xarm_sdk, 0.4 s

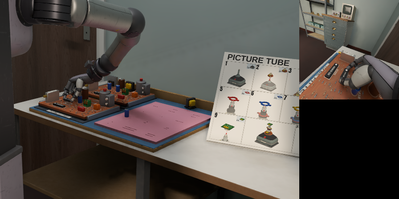R 437 -5 53, -53 23 -82, 39 92 0, 17, tips 13 19 105, 13 60 105, 5 37 58, -9 35 51. Base. Camera -1056 -799 550, 91 30 -28, 32 -95 3
arm.set_servo_cartesian([436.5, -4.6, 52.8, 179.9, -35.1, 157.1])
arm.set_gripper_position(176)
arm.move_thumb(12.8, 18.9, 104.6)
arm.move_index(12.9, 59.7, 105.3)
arm.move_middle(5.5, 36.7, 57.7)
arm.move_ring(-8.8, 34.6, 50.6)
base.move(0.0, 0.0, 0.0)

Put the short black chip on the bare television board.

arm.set_servo_cartesian([436.6, -2.3, 44.4, 180.1, -36.4, 157.4])
arm.set_gripper_position(18)
arm.move_thumb(12.6, 24.6, 103.7)
arm.move_index(13.4, 54.2, 104.4)
arm.move_middle(5.5, 36.7, 57.6)
arm.move_ring(-8.8, 34.6, 50.5)
base.move(0.1, 0.1, 0.0)
